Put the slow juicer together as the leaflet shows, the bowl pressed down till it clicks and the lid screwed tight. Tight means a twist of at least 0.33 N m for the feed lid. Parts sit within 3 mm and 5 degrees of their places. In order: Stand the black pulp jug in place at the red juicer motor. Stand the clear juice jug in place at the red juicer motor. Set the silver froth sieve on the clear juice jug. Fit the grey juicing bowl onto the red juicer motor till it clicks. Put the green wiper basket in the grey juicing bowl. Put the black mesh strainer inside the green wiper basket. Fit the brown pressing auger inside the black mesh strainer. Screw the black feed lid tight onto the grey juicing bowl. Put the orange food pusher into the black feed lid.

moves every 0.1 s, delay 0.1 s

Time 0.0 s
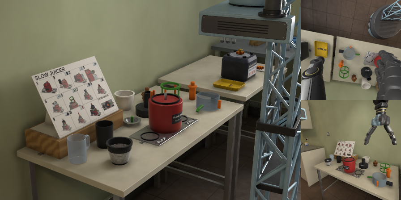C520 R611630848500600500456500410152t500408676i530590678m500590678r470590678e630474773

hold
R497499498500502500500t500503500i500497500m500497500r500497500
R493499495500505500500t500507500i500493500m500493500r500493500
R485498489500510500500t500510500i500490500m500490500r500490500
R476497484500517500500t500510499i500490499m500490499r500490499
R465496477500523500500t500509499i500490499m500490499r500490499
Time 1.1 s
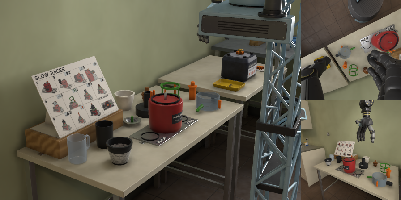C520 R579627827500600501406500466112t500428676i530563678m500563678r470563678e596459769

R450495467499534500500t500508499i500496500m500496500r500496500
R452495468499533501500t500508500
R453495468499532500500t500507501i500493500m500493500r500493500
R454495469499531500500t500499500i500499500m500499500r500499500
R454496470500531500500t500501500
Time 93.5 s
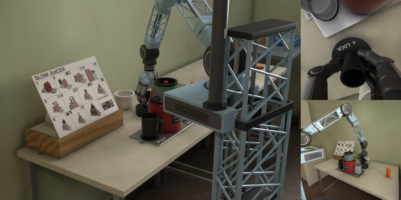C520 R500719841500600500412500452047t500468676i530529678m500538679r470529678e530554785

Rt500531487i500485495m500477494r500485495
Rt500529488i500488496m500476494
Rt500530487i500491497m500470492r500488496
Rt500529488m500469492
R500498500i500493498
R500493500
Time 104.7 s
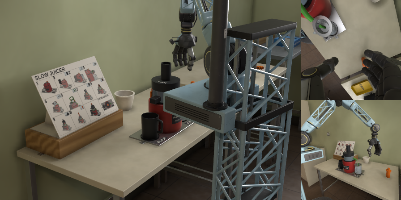C520 R551677866500600500459500591074t500451675i530547678m500547678r470548678e547535776

R520536551501500500500e506546542
R519535550
R517534548501501500500
R516529540
R513523532
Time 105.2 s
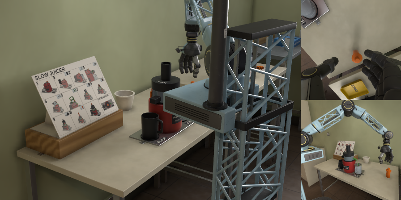C520 R561693890500600499459501591074t500451675i530547678m500547678r470548678e550556794

R507515523
R504509514501500500500
R502504506
hold
R500500500
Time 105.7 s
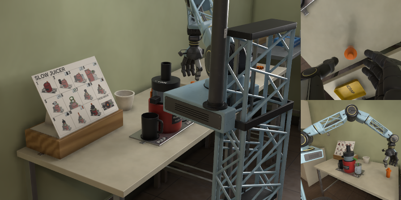C520 R564699898500600500459500591074t500451675i530547678m500547678r470548678e554568801

hold
R499501500
R500504499
R500509498
R501517498
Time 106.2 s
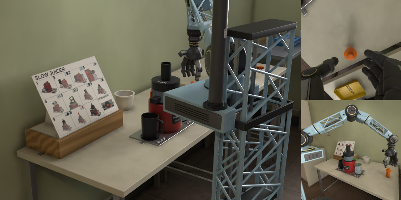C520 R564701898500600500459500591074t500451675i530547678m500547678r470548678e554569801

R501523498
R500525499
R500524499t500502500i500498500m500498500r500498500
R500518500t500505500i500495500m500495500r500495500
R500511500t500509500i500491500m500491500r500491500
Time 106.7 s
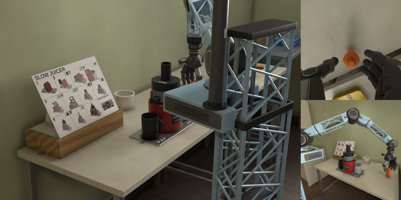C520 R564713897500600500459500591072t500451675i530547678m500547678r470547678e554575804

R500505500t500511500i500489500m500489500r500489500
Rt500512500i500488500m500488500r500488500
Rt500511500i500488500m500488500r500488500
Rt500501500i500501500m500499500r500499500
Rt500503499i500502500m500498499r500501499
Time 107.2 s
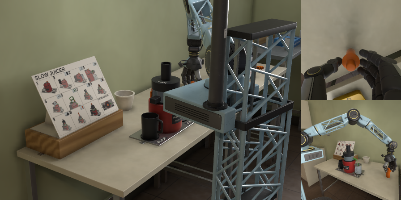C520 R564715898500600500459500591050t500462676i530531678m500536679r470531678e554577805

Rt500506498i500501499m500496498r500501499
Rt500508498r500498499
Rt500509498i500496499m500492498r500496499
Rm500491499
Rt500507499i500497500m500490499r500497500
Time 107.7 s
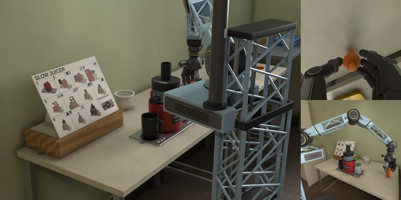C520 R564715898500600500459500591049t500465675i530532677m500537678r470531677e554577805

hold
R500499500t500507499i500498500m500489498
Ri500498500m500488498r500498500
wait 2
R499495498
R498490496t500508498i500499500m500488498
R496482490
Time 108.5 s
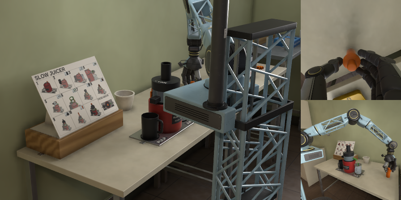C520 R564714897500600500459500591049t500465675i530528677m500537679r470527677e554576805

R493477482
R489468474
R486462467
R484459460e484452468
R483459456e484452464
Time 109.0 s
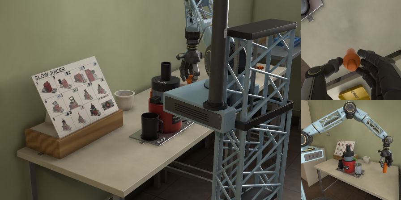C520 R559698884500600501459499591049t500465675i530527677m500537679r470527677e549554792

R482459455
R482459455
R482459455
R482458455499500499500
R482458455
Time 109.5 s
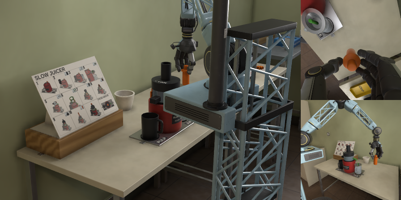C520 R550678862500600501459499591049t500465675i530527677m500537679r470527677e545533774

R482458455
R482459455
R482459456
R482459456499500500500
R482458455
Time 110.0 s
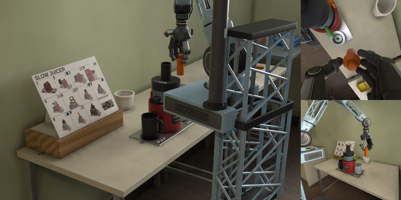C520 R539654836500600502459499591049t500465675i530527677m500537679r470527677e547511742

R482458455
R482459455
R482461455500500500500
R482463455
R481468454
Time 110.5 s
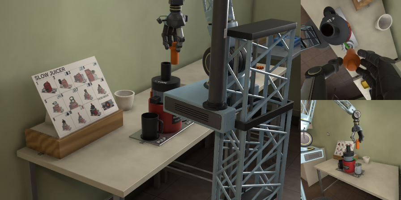C520 R530632811500600503459497591049t500465675i530527677m500537679r470527677e559499714

R481476455
R484485461
R487491468
R490497478
R494500486
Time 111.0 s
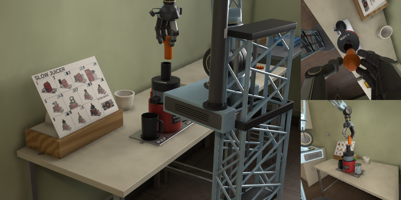C520 R522623792500600503459498591049t500465675i530527677m500537679r470527677e568496701

R497500493
R499499498
hold
hold
R500502501
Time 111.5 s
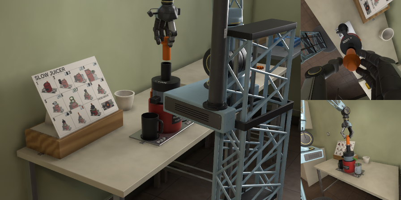C520 R521623788500600502459498591049t500465675i530527677m500537679r470527677e570496699

R500504500
R500508500
R500513500
R500519500
R500524500
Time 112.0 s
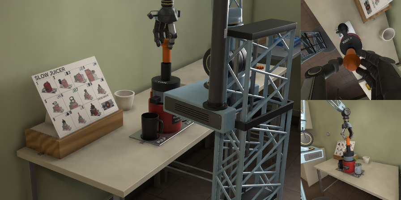C520 R521628788500600502459498591049t500465675i530527677m500537679r470527677e567496702

R500526500t500508499m500487497
R500527500
R500526500
R500524500
R500519500
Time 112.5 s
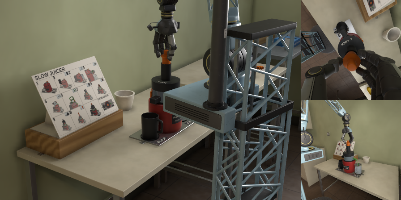C520 R520642788500600501459499591049t500465676i530527677m500537679r470527677e559498709

R501514500
R500508500
R500504499
hold
hold
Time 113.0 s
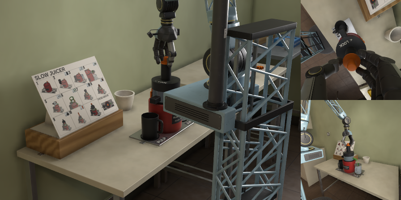C520 R520647788500600502459498591049t500465676i530527677m500537679r470527677e557499711

R500501500
hold
Rt500506499m500490498
R500500500t500502500m500497500
Rt500499500m500501500
Ri500501500r500501500
R500500500t500499500i500502500r500502500
Rt500499500m500501500
Rt500497500i500504500m500503500r500504500
Rt500492500i500510501m500507500r500509501
Rt500493500i500510501m500505500r500510501
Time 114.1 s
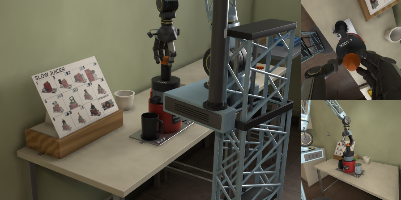C520 R520647788500600502459498591055t500462676i530530677m500541679r470530677e557499711

Rt500496500i500508501m500502500r500508501
R500499500m500499499r500505500
R500495500i500502500m500497499
R500488500m500497500
R500478500i500501500
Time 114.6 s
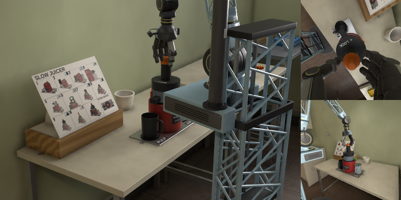C520 R520646788500600502459498591062t500457676i530540678m500543678r470540678e558498711

R500469500
R501462500m500499500
R500458500
R500460501
R500465501
